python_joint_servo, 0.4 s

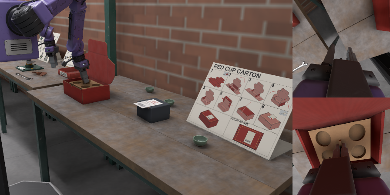R joints 123 -12 35 105 -68 -36 110, 437 1 95, 24 -2 -97, -4 -100 1, 7. L joints 146 3 -11 132 -139 10 87, 386 305 143, 14 -1 -99, -60 -80 -8, 40. Torso joints 808. Base. Camera -324 -1426 509, 62 72 -31, 76 -65 2
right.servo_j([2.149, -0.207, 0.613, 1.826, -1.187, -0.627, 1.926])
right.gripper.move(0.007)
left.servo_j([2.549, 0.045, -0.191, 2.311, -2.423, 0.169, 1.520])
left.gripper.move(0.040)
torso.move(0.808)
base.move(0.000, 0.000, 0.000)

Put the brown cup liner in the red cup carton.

right.servo_j([1.961, -0.194, 0.593, 1.743, -1.398, -0.665, 2.067])
right.gripper.move(0.000)
left.servo_j([2.547, 0.048, -0.190, 2.311, -2.422, 0.167, 1.519])
